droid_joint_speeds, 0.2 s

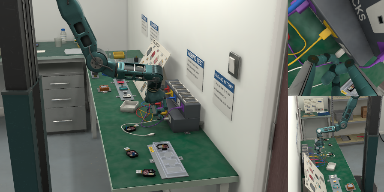R joints -6 15 67 31 -86 55, 492 89 50, 31 -3 -95, 51 -84 20, 7, tips 0 -8 147, -18 -11 98, -5 3 148. Torso joints 836. Base. Camera 383 -1556 775, 1 94 -35, 100 -1 1

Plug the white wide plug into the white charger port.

[-0.01, 0.08, -0.12, 0.00, 0.03, -0.01, 0.98, 0.000, 0.000, 0.000, 0.000, 0.000, 0.000, 0.000, 0.000, 0.000, 0.000, 0.000, 0.000, 0.00]
